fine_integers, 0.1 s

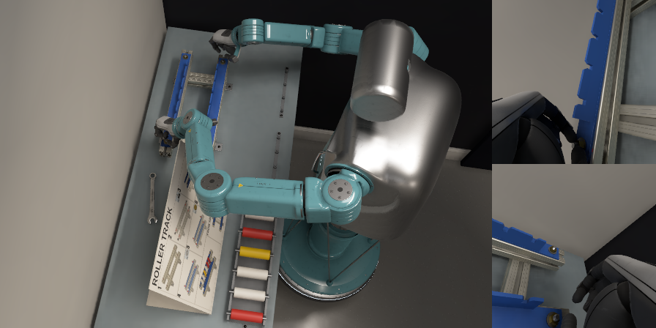R 593 -214 899, 0 0 -100, 97 -26 0, 8, tips 17 30 106, 18 64 108, 7 43 74. L 617 149 862, 9 31 -95, -96 28 0, 2, tips 18 -33 107, 19 -57 107, 6 -44 65. Base. Camera 110 751 2365, 15 -39 -91, -90 -43 4
59257,-21428,89854,-24907,-19093,15,828,1730,3017,10642,1821,6374,10751,664,4316,7367,61655,14856,86178,-17195,22893,2847,194,1848,-3341,10670,1853,-5699,10718,627,-4372,6503,0,0,0

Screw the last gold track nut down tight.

59271,-21403,89836,-24906,-19093,23,797,1654,3010,10661,1832,6302,10766,665,4318,7380,61707,14959,86083,-16940,22966,2872,0,1848,-3541,10570,1853,-5499,10618,627,-4372,6603,18,0,2
